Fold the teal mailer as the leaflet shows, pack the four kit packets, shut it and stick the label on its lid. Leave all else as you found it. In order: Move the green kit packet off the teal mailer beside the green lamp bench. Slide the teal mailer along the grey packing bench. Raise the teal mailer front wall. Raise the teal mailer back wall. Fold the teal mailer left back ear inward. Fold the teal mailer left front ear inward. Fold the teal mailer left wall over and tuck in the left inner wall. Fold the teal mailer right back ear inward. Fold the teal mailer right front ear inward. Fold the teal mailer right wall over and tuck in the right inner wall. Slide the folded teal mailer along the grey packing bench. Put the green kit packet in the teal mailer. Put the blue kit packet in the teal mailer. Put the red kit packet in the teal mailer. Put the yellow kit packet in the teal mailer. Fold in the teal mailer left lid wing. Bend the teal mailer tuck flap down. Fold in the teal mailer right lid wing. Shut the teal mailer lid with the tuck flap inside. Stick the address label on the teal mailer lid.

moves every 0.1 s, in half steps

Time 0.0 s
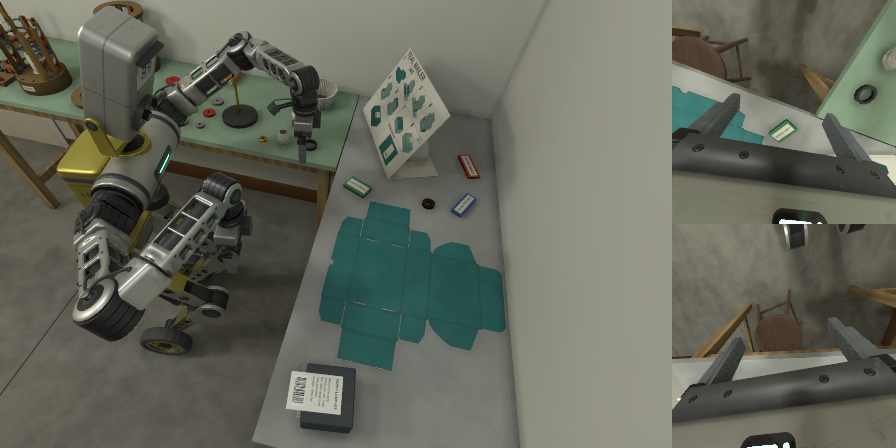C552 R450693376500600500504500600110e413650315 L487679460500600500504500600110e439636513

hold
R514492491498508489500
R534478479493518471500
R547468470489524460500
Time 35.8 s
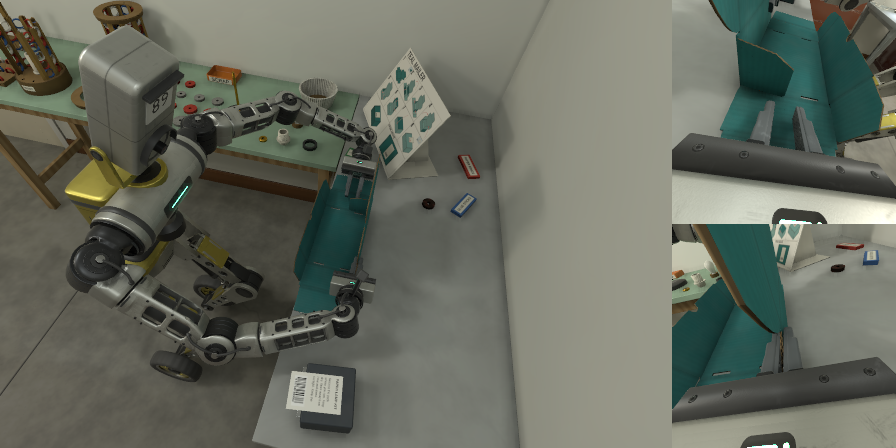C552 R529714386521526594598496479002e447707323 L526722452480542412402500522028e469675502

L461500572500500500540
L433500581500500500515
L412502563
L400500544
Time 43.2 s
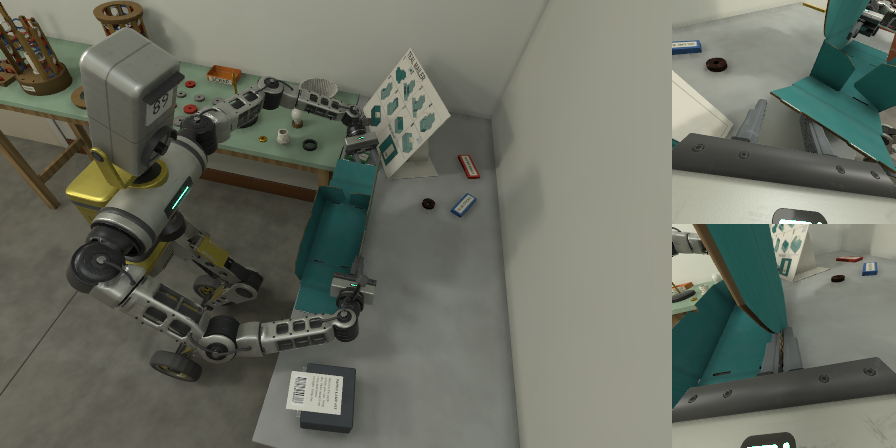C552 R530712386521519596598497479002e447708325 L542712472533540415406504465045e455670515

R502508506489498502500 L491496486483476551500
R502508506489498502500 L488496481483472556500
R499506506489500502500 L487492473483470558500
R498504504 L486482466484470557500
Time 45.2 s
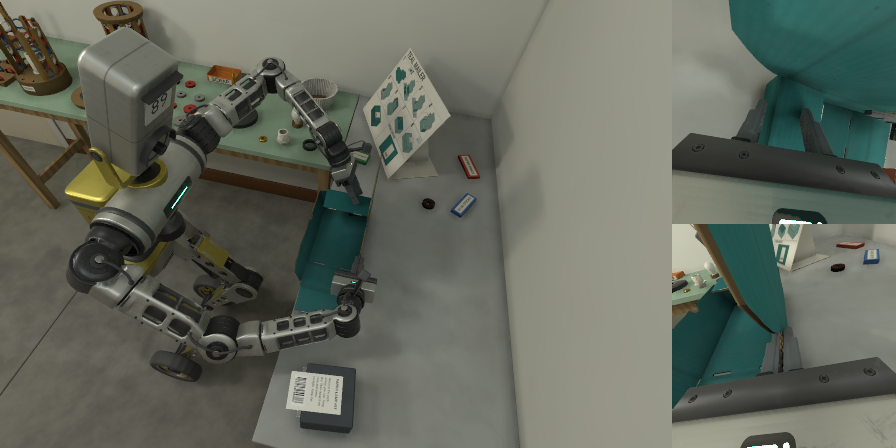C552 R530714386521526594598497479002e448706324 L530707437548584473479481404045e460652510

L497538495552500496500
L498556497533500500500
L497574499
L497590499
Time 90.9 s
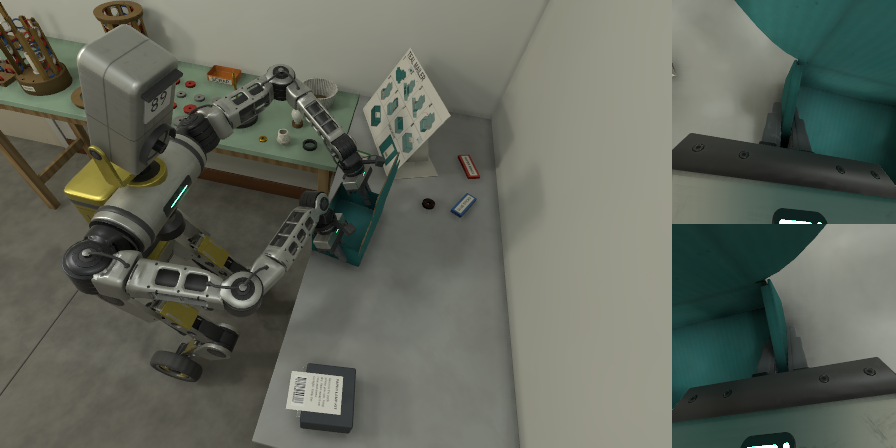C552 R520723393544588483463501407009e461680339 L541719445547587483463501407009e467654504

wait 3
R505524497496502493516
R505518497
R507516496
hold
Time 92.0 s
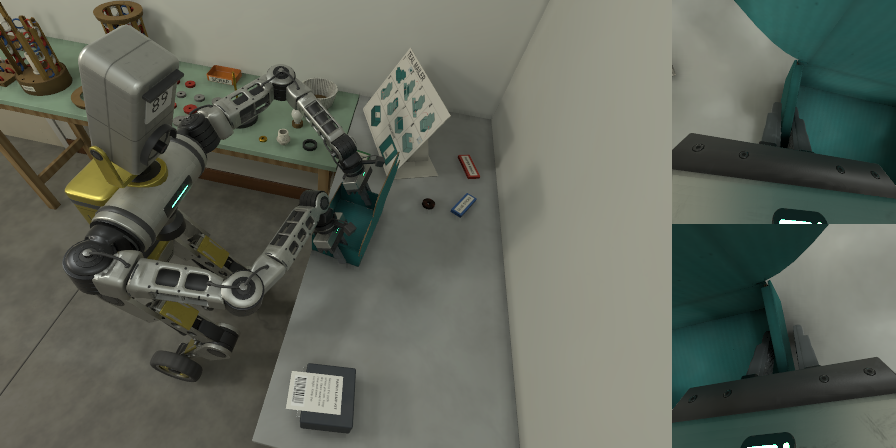C552 R521722392544588482463500407025e461680340 L541719445547587482463501407009e467654504

R506480501497500492500
hold
R500498500
hold
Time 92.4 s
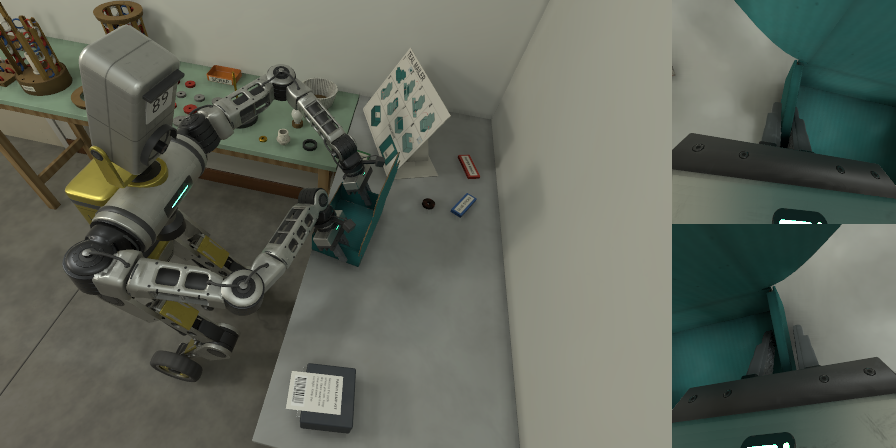C552 R521719392546587481463500407025e461678340 L541719445546587482463501407009e467654504

R500500496500500500482 L498502497500500500506
R495500473 L495502473
R490500447 L489500445
R486502426 L484500427
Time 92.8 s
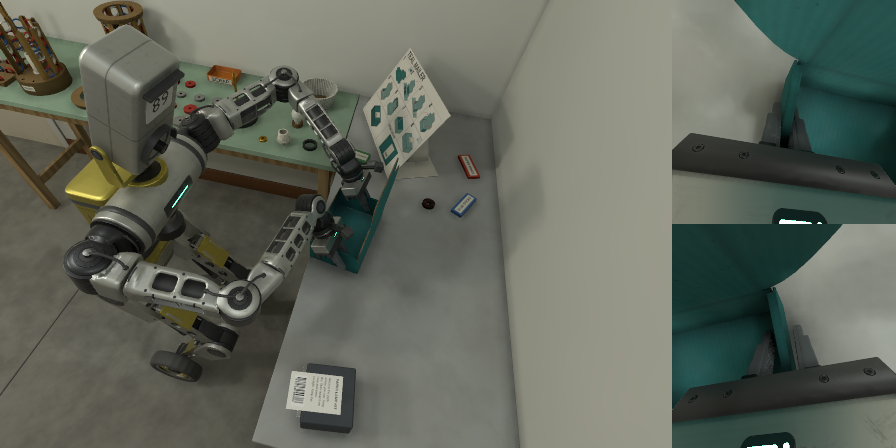C552 R520719384546587481463500407025e461679333 L540719437546587482463501407009e469653502

R483502416 L481500417e536484451
R481500410 L481500410e537482443
R481500406 L479500404e539486435
R478500402 L479500400e537490432
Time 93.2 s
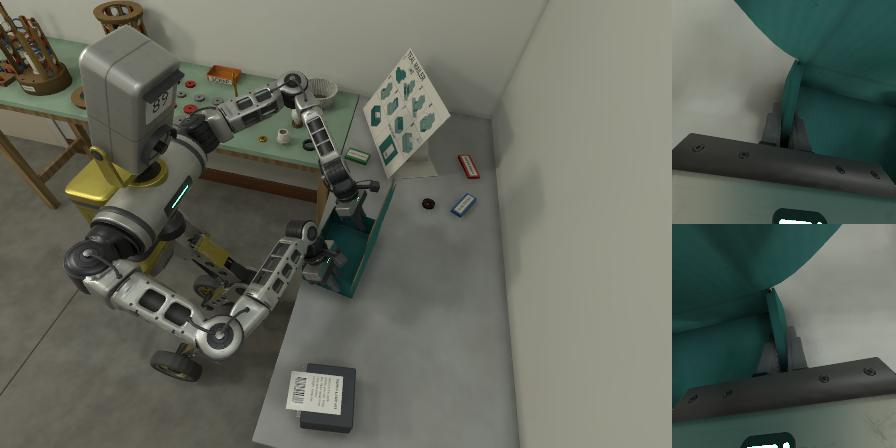C552 R515719364547587482463500407009e455680315 L535719417546587483463501407009e477650489

R479500400500502500497 L479500400e536492423
R480500401500502500505 L479500400e531492419
R479500404 L478500402
R480500409 L480500409
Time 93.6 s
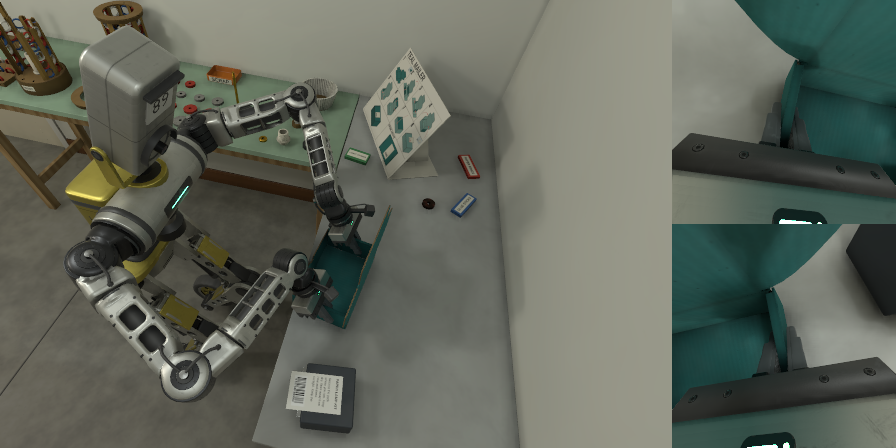C552 R510719342547586482463500407009e443680297 L531719395546587483463501407009e484649472

R483500414 L481500415
R485500424 L484500423
R488500436 L485500436
R494500464 L492500465
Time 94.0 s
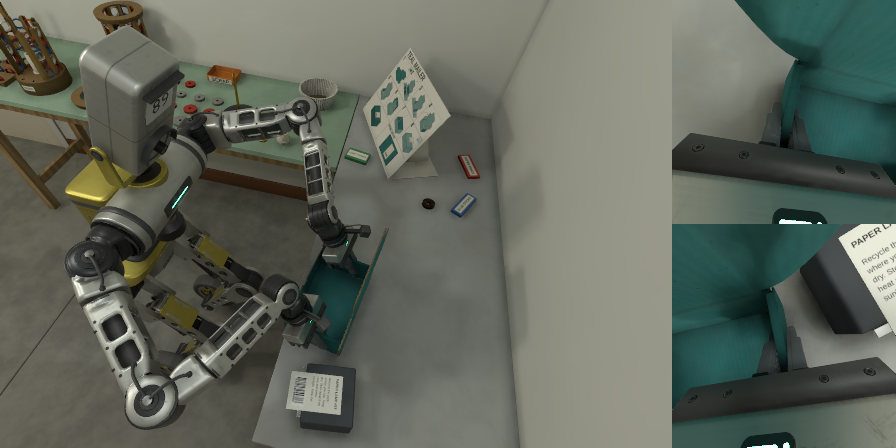C552 R507719327547586482463500407009e432679286 L527719379546587483463501407009e487650457

L498500489
hold
hold
R500500500500500500517 L500500500502500499517
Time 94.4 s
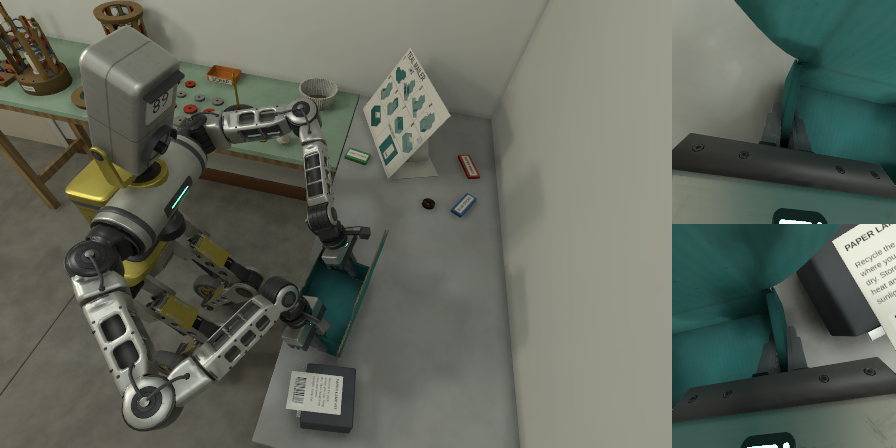C552 R507719326547586481463500407009e431679285 L527719379546587482463501407009e487650456

hold
L500500500
hold
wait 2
R497494502 L497492502
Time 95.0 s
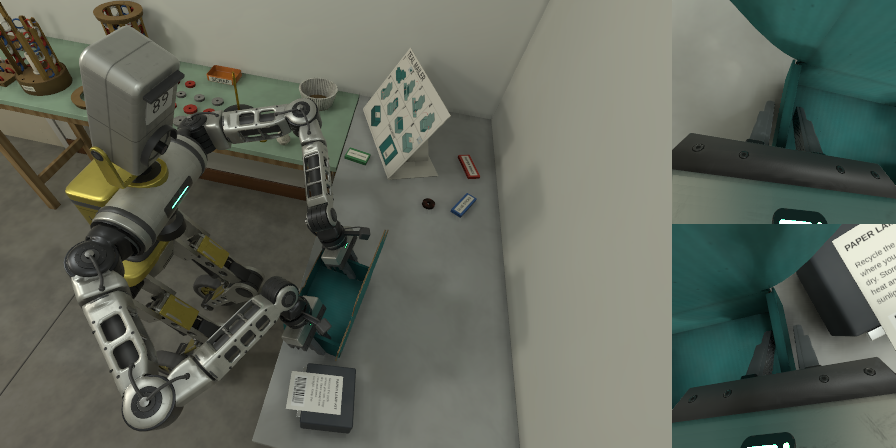C552 R507719326547586481463500407026e431679285 L527719379547587483463502407026e487650455

R478460509 L478456509e492470517
R456422516501500502500 L459420521e482446535
R434414508503498508500 L464418551500500504500e476448560
R421428498502496515500 L482440580504500510500e475470580
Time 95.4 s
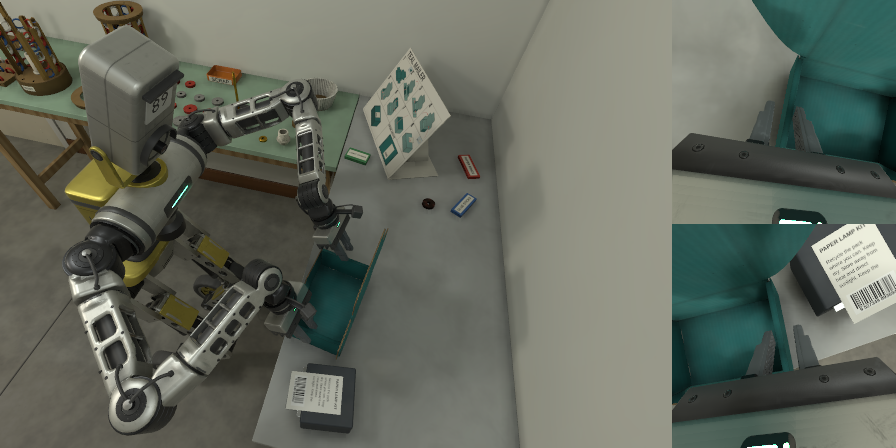C552 R496704328544588483464500407026e429674283 L520704387545588483463501407026e484641463

R410440488505496523500 L499466600505500511500e474490590
R400450480507494529500 L510488612506500513500
R395454476508492531500 L514500616504500514500
R394454475509492530500e433446469 L514506616504500514500e482514550
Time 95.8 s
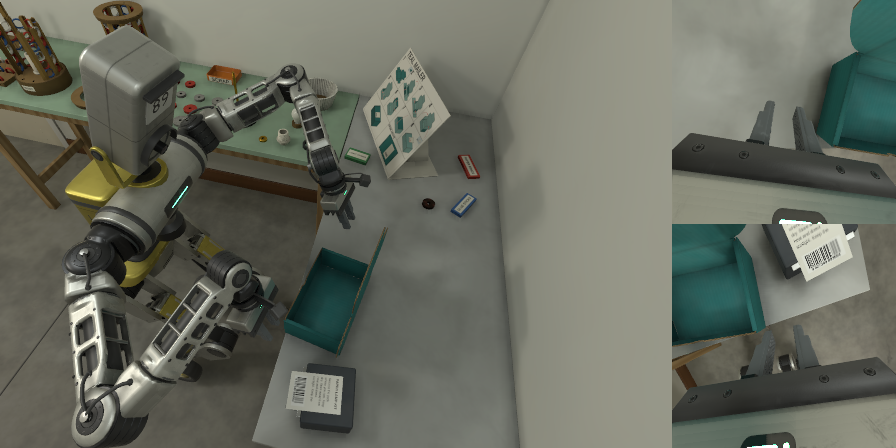C552 R474693325526596489469498405026e421667278 L523702412536592486462501407026e477641484

R394452475509492530500e425440472 L513508617506500513500e463518576
R392452476510492531500e431454480 L513508617505500511500
R393454478510492531500e435476484 L513510617504500514500
R401454478511494529500e443484489 L513508615506500513500
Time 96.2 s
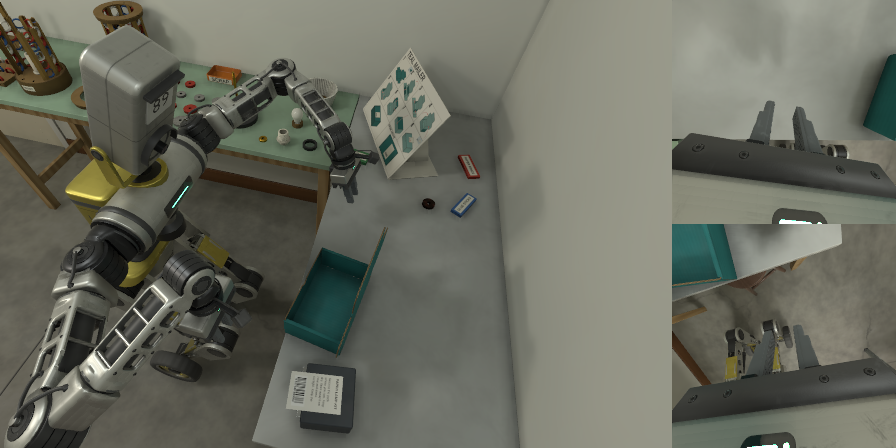C552 R451682319506600498475499403026e405657273 L525704437527596489462500407026e469646499

R439472486507496519500e468492494 L513508615506500513500
R481490496e491502496 L514508616506500513500
R497500499 L514510616506500513500
L513508615506500513500
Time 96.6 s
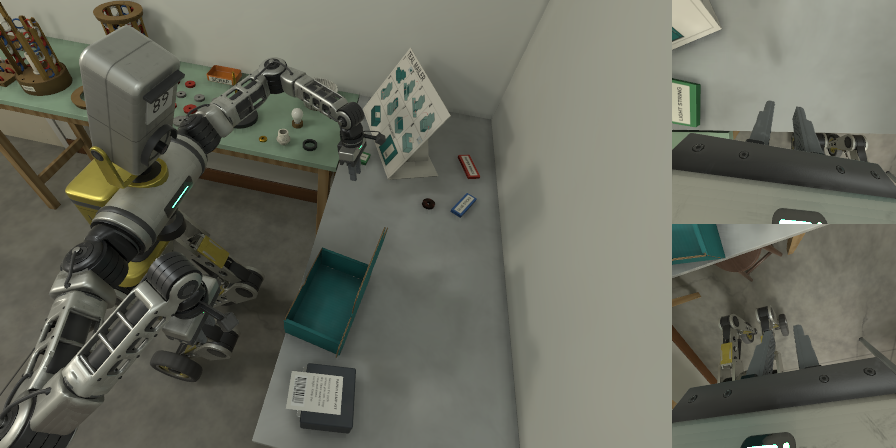C552 R446680318500600500476500403026e401657272 L528705463517598493462500407026e461651509

L513508615506498513500
L514508616506498513500
L513510615506500513500
L513510615506500513500e503500498
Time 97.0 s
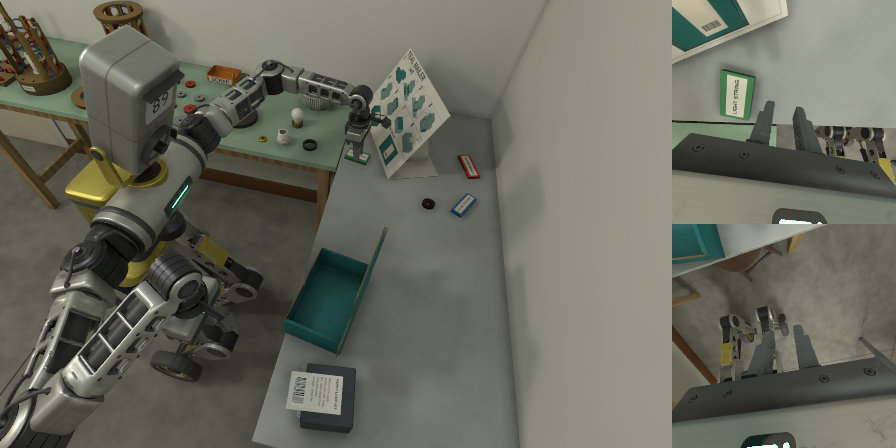C552 R446680318500600500476500403026e401657272 L532707489507600497463499407026e459654511

L513508615506500513500
L513506606505500511500
L508506566504500507500
hold
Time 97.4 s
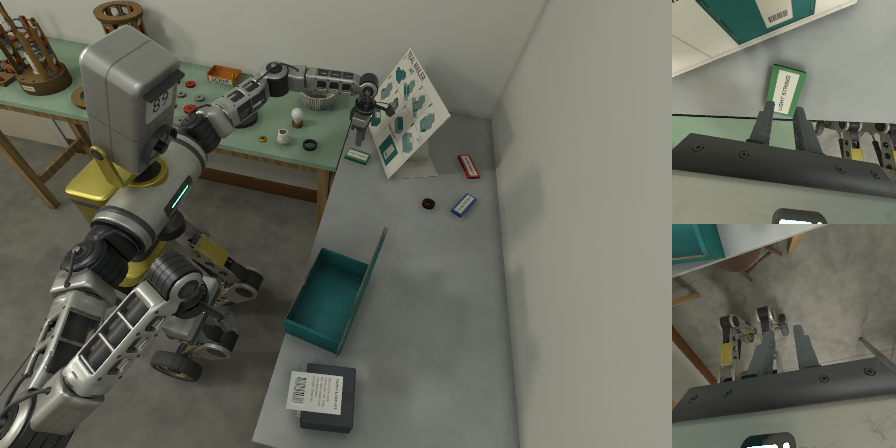C552 R446680318500600500476500403026e401657272 L534709507500600499463499407026e461654509

hold
hold
L500500500
hold
L500516500500500500540
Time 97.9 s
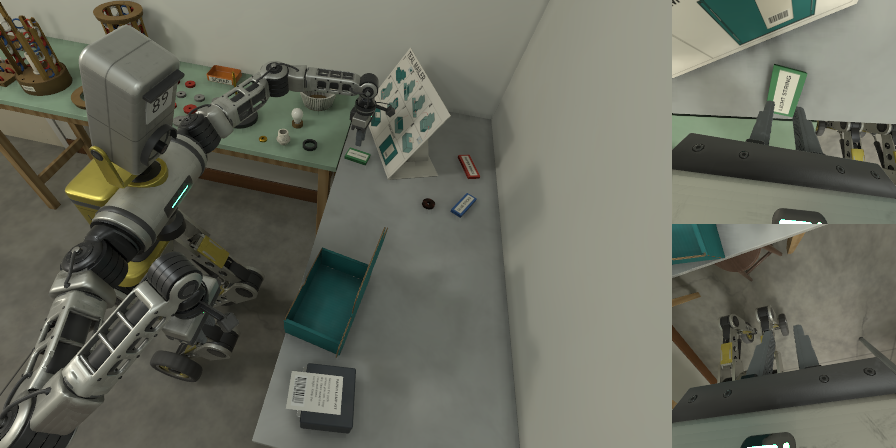C552 R446680318500600500476500403026e401657272 L534709507500600500463500407026e462654509

L500546500500502500540
L500562500500502500538
L500556500
L500546500
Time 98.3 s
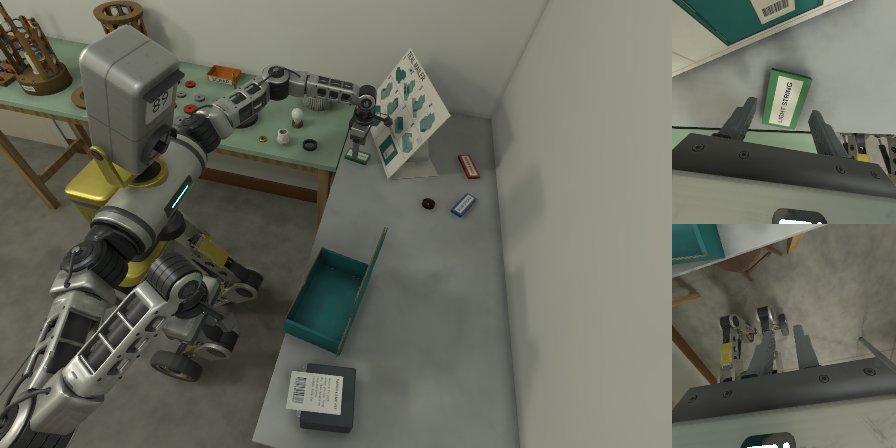C552 R446680318500600500476500403026e401657272 L534720507500600500462500407070e462658509

L500540500
L500528500
L502512499
hold
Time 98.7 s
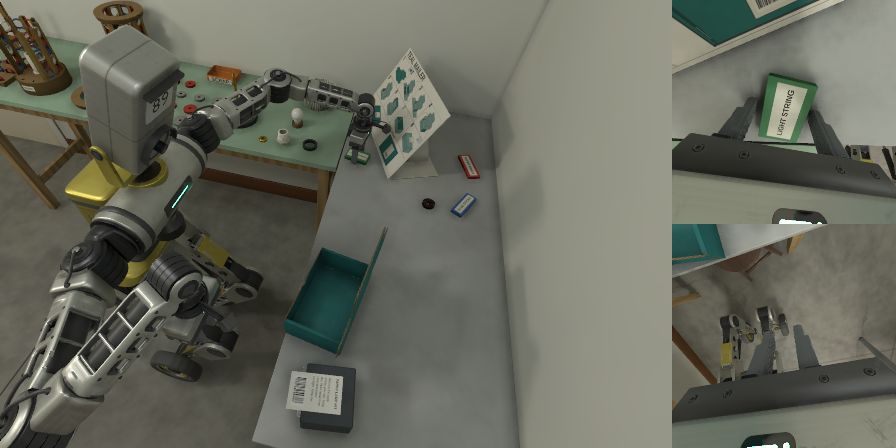C552 R446680318500600500476500403026e401657272 L534726507500600500462500407070e462660509

L500500500
hold
L500500500500500500479
hold
hold
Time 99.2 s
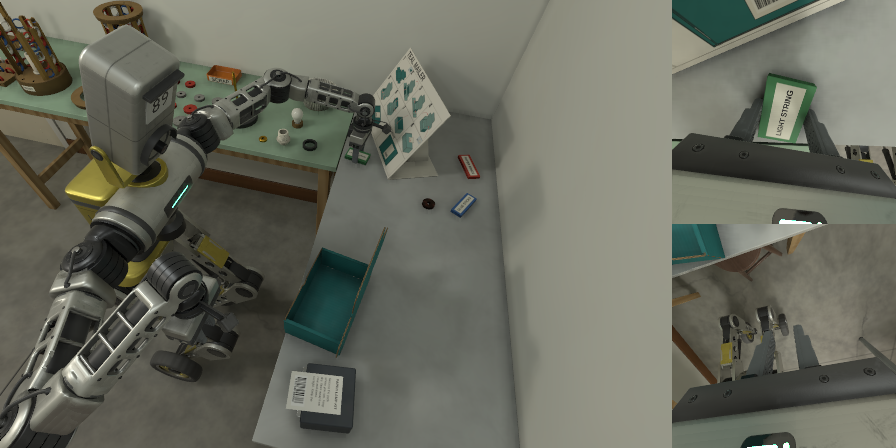C552 R446680318500600500476500403026e401657272 L534726507500600500462500407053e462660509

hold
hold
L500500500500500500494
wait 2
L497458481500506500500
L492422458500514500500
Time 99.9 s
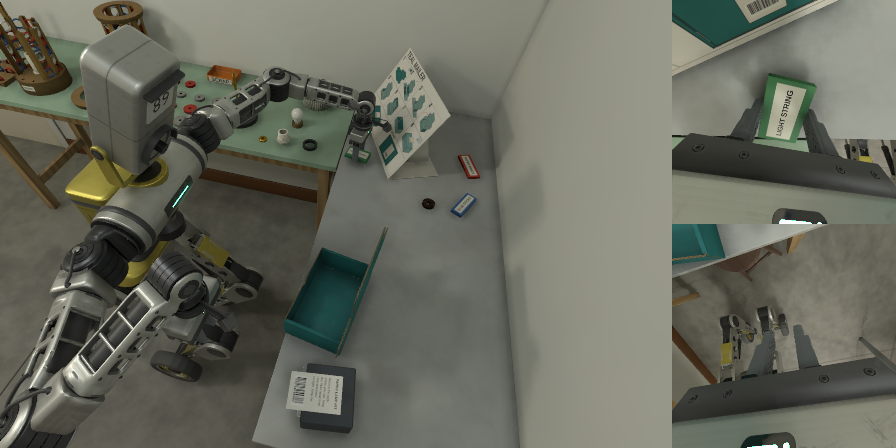C552 R446680318500600500476500403026e401657272 L533720504500600500459500409053e462659510

L487432423500524500500e493468500
L484464396501530502500
L481478384501534502500
L480482382498536501500
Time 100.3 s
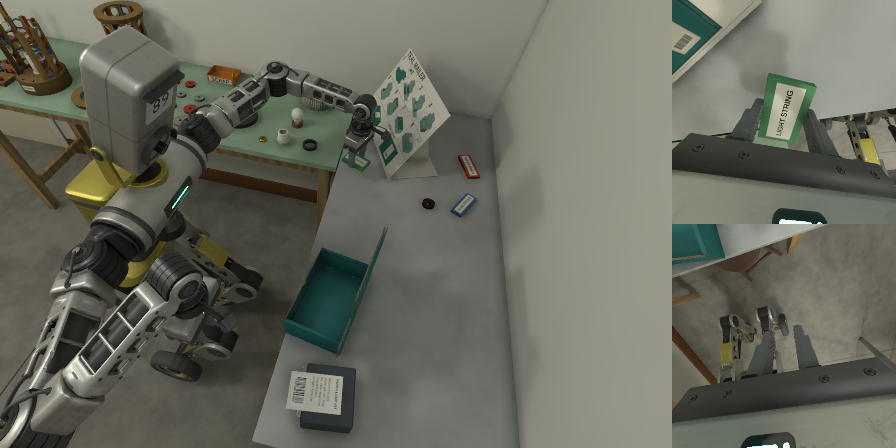C552 R446680318500600500476500403026e401657272 L529712481500600501439501421053e462654508

L480482382498536501500
L482482381498536501500
L482482381498536501500
L481482384500536500500e533476455
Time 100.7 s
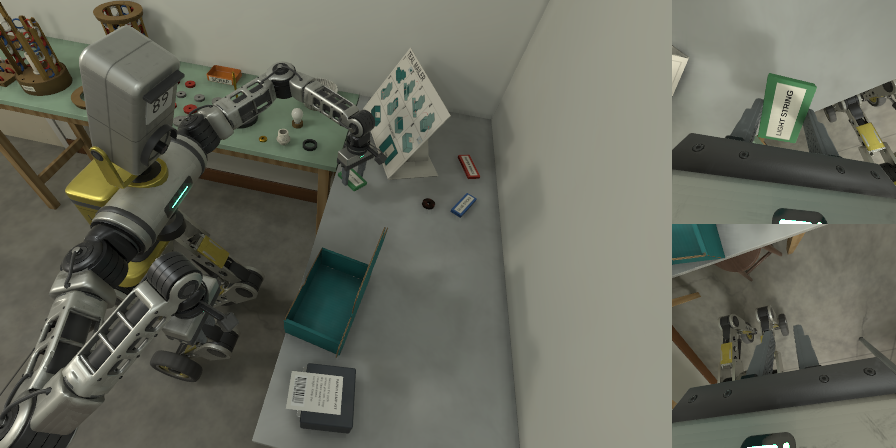C552 R446680318500600500476500403026e401657272 L525708455500600500419500441053e468650502

L480482382500536500500e535472447
L480480382498536501500e535476443
L483482383498536501500e536482434
L483484383500536500500e535484428
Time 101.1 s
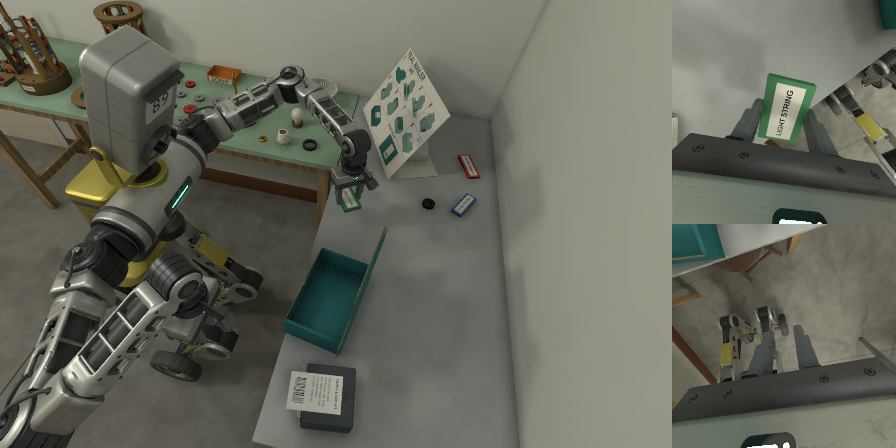C552 R446680318500600500476500403026e401657272 L521704429500600501406500466053e476645488

L480484382499534498500e532484423
L480486382497534499500e530488417
L480490382498536501500e527494412
L483492383500536500500e521496406
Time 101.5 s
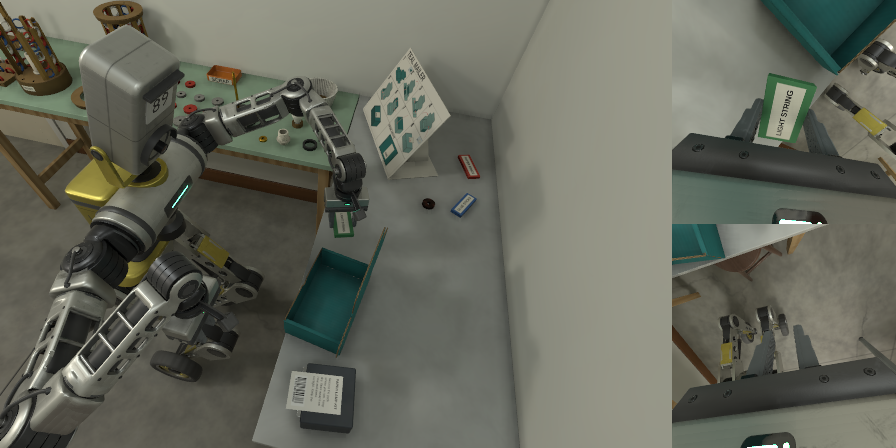C552 R446680318500600500476500403026e401657272 L516701403500600500400500492053e483642470

L480494382500534500500e515498400
L480494382500534500500e508502398
L480496382499534498500e502506395
L480498382497534499500e494510393
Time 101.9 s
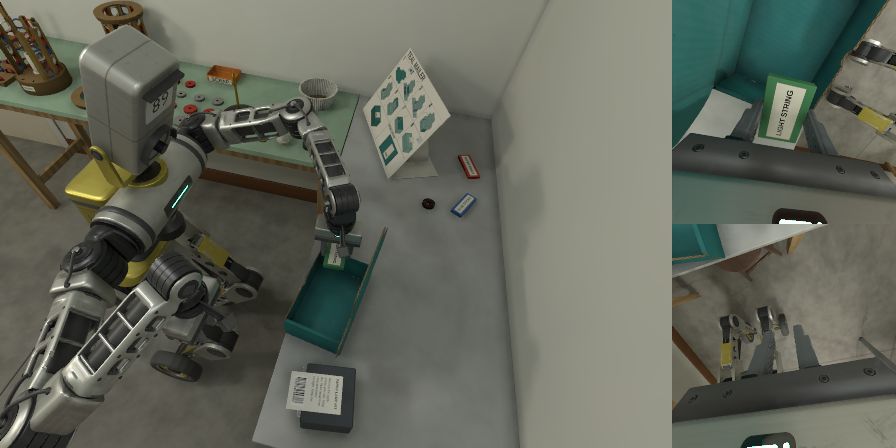C552 R446680318500600500476500403026e401657272 L512700377500600501402499519053e485643446

L480498382497536499500
L483498390499532498500
L489500434500520500500
L496500479
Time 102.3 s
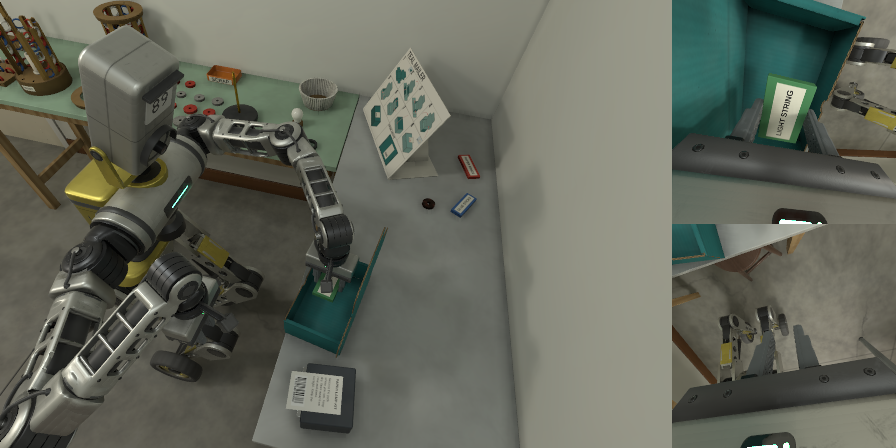C552 R446680318500600500476500403026e401657272 L508700358499600501407499537053e480646425

hold
L501500502
L500506500
L501538497
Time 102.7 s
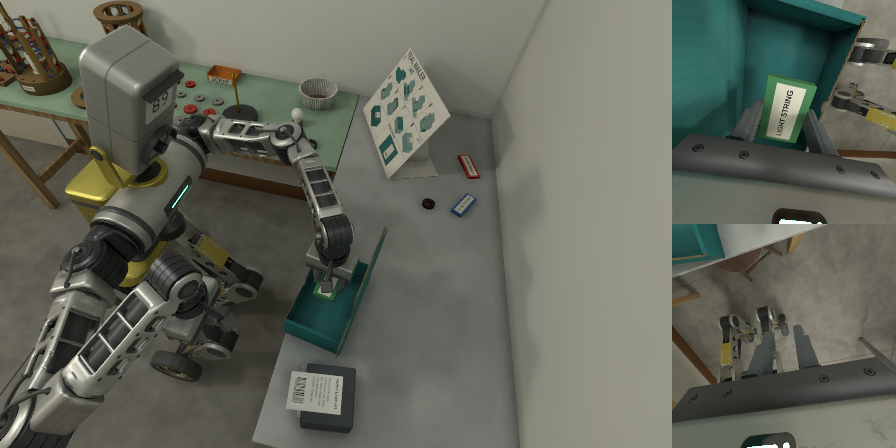C552 R446680318500600500476500403026e401657272 L508701358499600500407500537053e481646425

L501576497499498498500
L501594497
L500592500
L500572500
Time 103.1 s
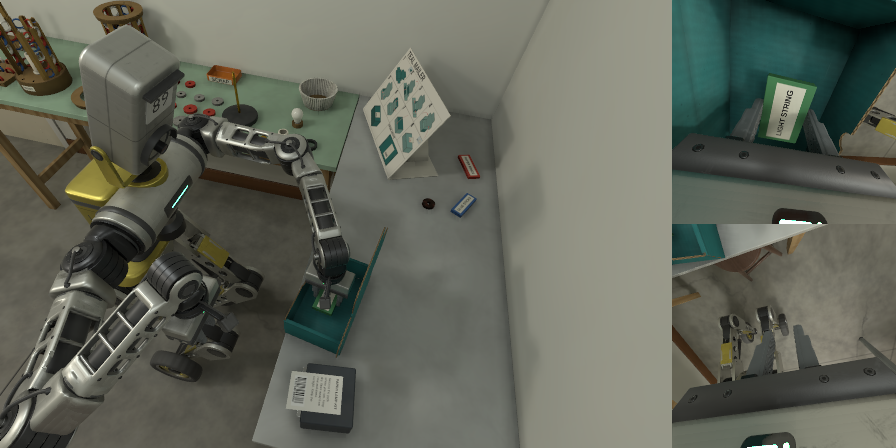C552 R446680318500600500476500403026e401657272 L508721358500600500407500536053e483655425

L500550500
L500524500
hold
hold
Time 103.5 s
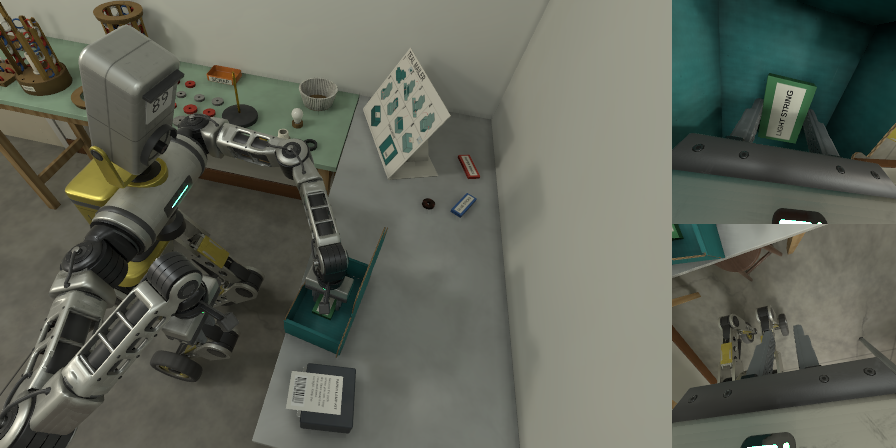C552 R446680318500600500476500403026e401657272 L508725358500600500407500536053e483659425

L500500500500500500510
hold
hold
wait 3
L500474500
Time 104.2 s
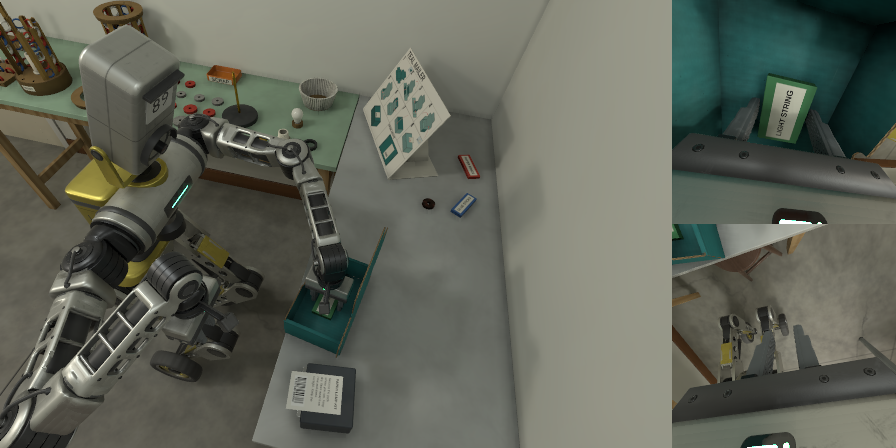C552 R446680318500600500476500403026e401657272 L508725358500600500407500536063e483659425

L500426500
L499392503
L494384506500496500500
L477402524500480500500
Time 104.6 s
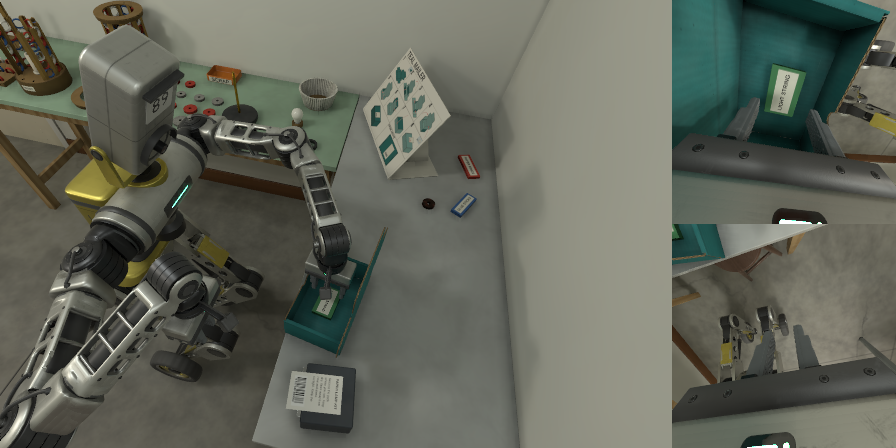C552 R446680318500600500476500403026e401657272 L508705358500600499406500535063e482649426

L451432550501458502500e500436564
L438452570501442502500e501440584
L432460576500436500500e497448589
L429464575500436500500e490452585
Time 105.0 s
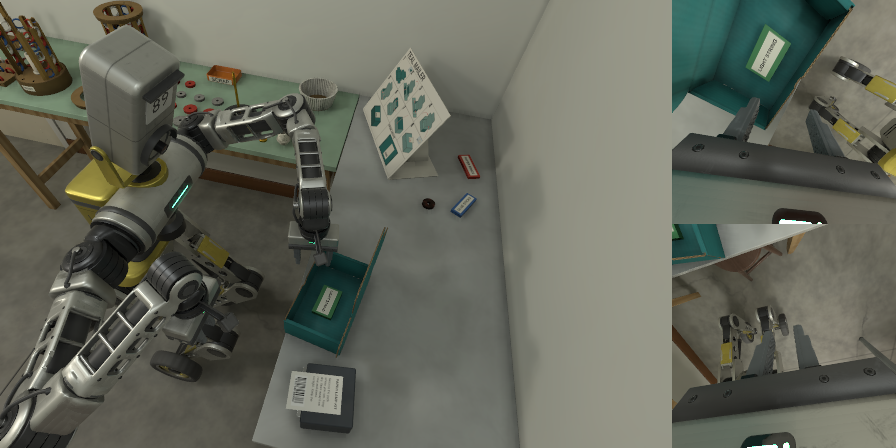C552 R446680318500600500476500403026e401657272 L496692372501600499400501497063e482636443

L428464574501438502500e481454578
L431464574501438502500e474456575
L431464574501436502500e470458576
L431464574501436502500e464460575
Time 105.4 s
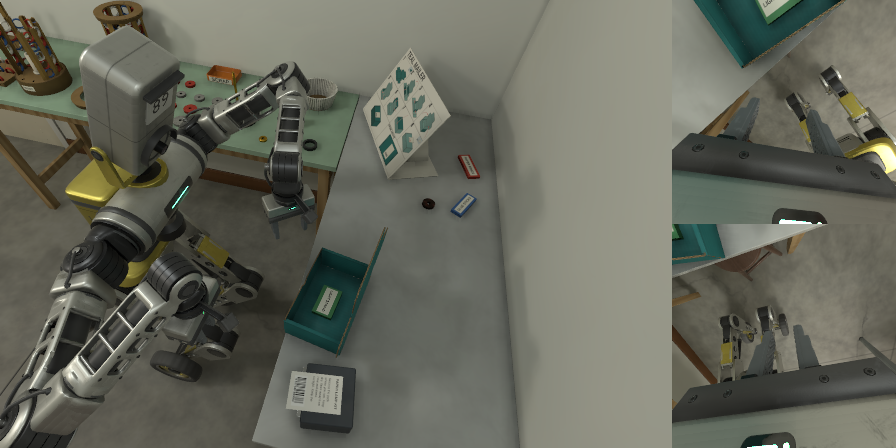C552 R446680318500600500476500403026e401657272 L480684388501600500413501451063e476625460

L431464574501438502500e457462574
L429464575501438502500
L429464575501436502500
L431462574501436502500
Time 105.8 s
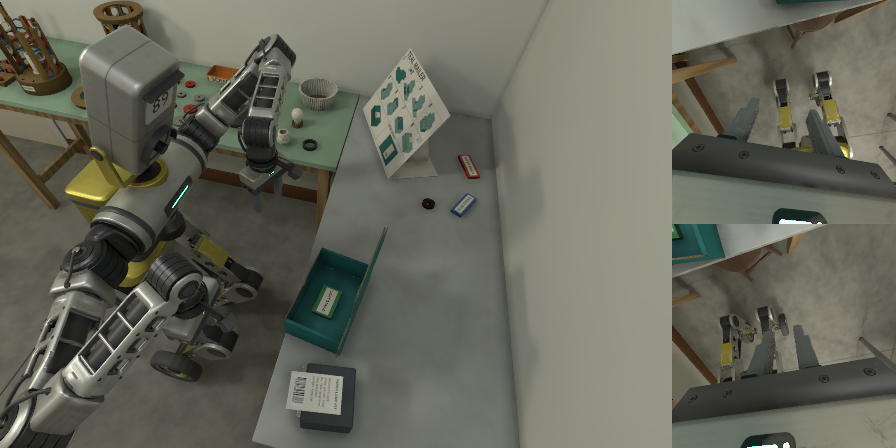C552 R446680318500600500476500403026e401657272 L465676405501600500445500417063e466618477

L431462574499436503500
L447472558501452502500
L474488526501476502500
hold
